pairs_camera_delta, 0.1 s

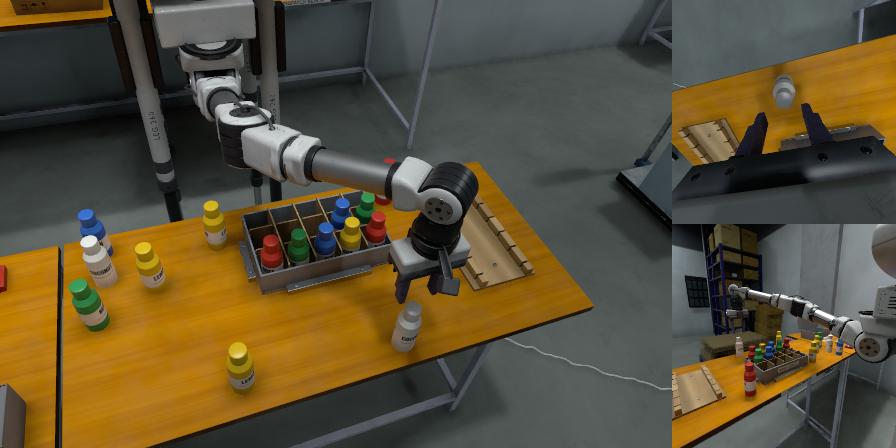R 133 109 815, -6 67 74, -94 21 -27, 48. Base. Camera 824, 6 -68 -73

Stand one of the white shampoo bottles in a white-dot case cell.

position x=+1 y=+10 z=+3 rotation rx=-0.5 ry=+0.0 rz=-0.1 | base forward=+0 left=+0 turn_left=+0.0
